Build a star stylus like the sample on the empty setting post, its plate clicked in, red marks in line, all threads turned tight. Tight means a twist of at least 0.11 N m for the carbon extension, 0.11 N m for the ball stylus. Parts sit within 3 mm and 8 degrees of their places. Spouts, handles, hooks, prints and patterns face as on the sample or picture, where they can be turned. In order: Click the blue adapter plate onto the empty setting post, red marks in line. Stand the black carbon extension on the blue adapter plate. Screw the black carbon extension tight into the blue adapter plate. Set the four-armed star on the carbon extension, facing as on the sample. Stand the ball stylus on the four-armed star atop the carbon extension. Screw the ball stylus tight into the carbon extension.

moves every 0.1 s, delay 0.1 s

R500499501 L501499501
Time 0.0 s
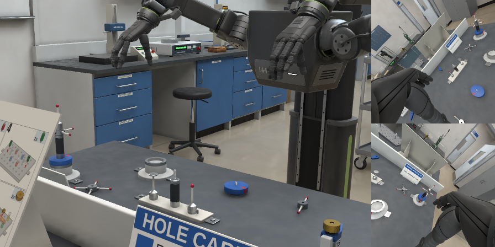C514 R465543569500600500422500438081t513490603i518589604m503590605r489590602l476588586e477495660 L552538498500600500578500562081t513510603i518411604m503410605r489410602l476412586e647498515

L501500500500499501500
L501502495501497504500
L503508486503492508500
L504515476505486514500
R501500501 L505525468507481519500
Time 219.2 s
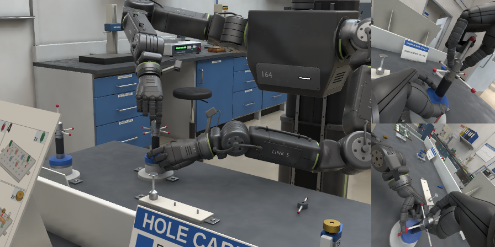C514 R481575535500600499512499401002t505528603i518547605m505537562r492534553l482533548e461511628 L482595534436541565571502570022t517485605i517437605m505463561r492466554l482467549e601590524

Rt510508498i498493497
Rt511498500i499503499
Rt511494501i498507500
hold
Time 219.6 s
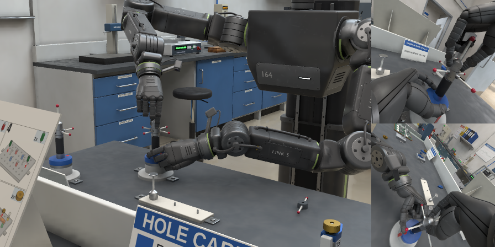C514 R481575535500600499512499401007t508525604i514551605m505537562r492534553l482533548e461511628 L482595534436541565571502570022t517485605i517437605m505463561r492466554l482467549e601590524

Rt503498500i499503500
Rt499499500i501501500
hold
Rt501500500i499500500
Rt500501500i499501500r500500501l500500501
Rt499501500i499502500r500500502
Rt498499500i500503500l500500501 Li498499500
R497492500t499493500i500508500m500500501l500500501 L499506502t496500499l500500501
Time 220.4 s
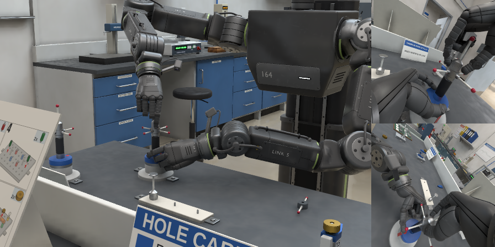C514 R481575535500600499511499401012t514522604i513555605m505537562r492534554l482533549e461511628 L482595534436541565571502570022t517485605i517437605m505463561r492466554l482467549e601590524

R493480499t500487500i500513500 L499501502t495502499i497498500r500500501
R489464501t500487500i500513500 L499495502t495503500i497497501m500500501
R488452503e504485511 L499490502i497496501
R486450509l501500501e504486515 L506489495t496503500i498495500
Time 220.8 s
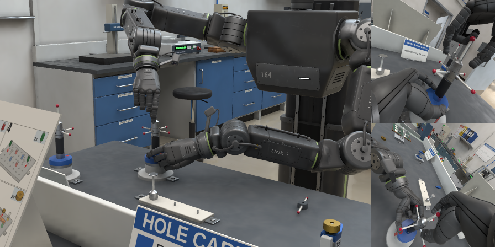C514 R478569534500600499511499401028t513512604i513567605m505537563r492534555l482533549e461509629 L482595534436542565572500570023t515486604i516438605m505463561r492466555l482467549e600590524

R484454514e504490517 L516489486i497498500
R483464516 L529490473t499501500i498499500
R485473515 L537488463t501500500i499500500
R490483510 L541481457
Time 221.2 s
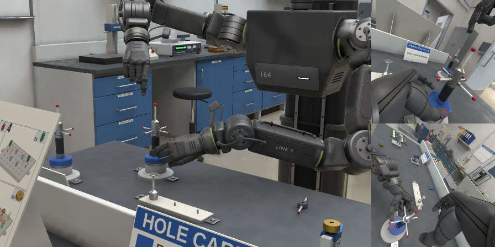C514 R472553538500600499511499401034t513508604i513571605m505537563r492534555l482533550e463505636 L486591530437542565572500570028t512488604i513433606m505463562r492466555l482467549e604589521

L541473457
R499497502 L537467462500500499500
L532465468
R501500501 L525469475500500498500
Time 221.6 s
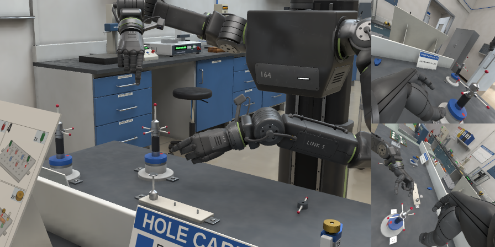C514 R469548541500600499512499401034t513508604i513571605m505537563r492534555l482533550e463506638 L500583515437543565571500570028t513488604i513433605m505463562r492466555l482467549e617583510

L519474481
L512482488e508486488
hold
hold
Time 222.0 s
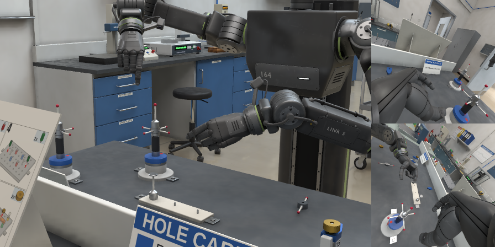C514 R469549541500600499511499401034t513508604i513571605m505537563r492534555l482533550e463506639 L507574507437544564571498570028t513488604i513433605m505463562r492466555l482467549e623576504

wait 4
R502499501
hold
R502499501
hold
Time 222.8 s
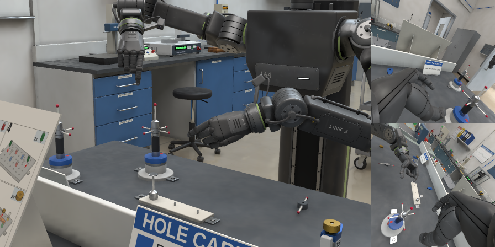C514 R469549541500600499511499401034t513508604i513571605m505537563r492534555l482533550e463506639 L507573507437544565571498570028t513488604i513433605m505463562r492466555l482467549e623575504

hold
hold
hold
hold
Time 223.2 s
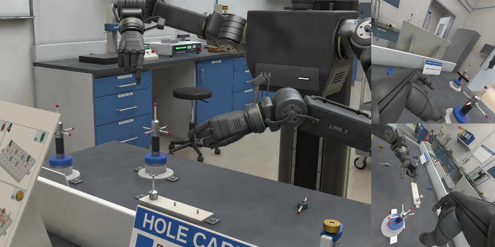C514 R469548541500600499511499401034t513508604i513571605m505537563r492534555l482533550e463506639 L507573507437544565571498570028t513488604i513433605m505463562r492466555l482467549e623575504

hold
hold
hold
hold
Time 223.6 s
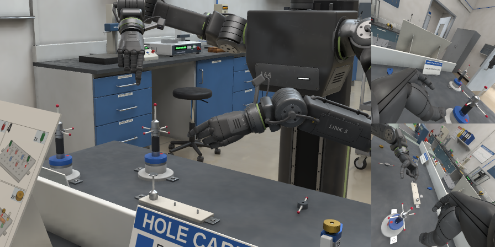C514 R469548541500600499511499401034t513508604i513571605m505537563r492534555l482533550e463506639 L507573507437544565571498570028t513488604i513433605m505463562r492466555l482467549e623575504

done
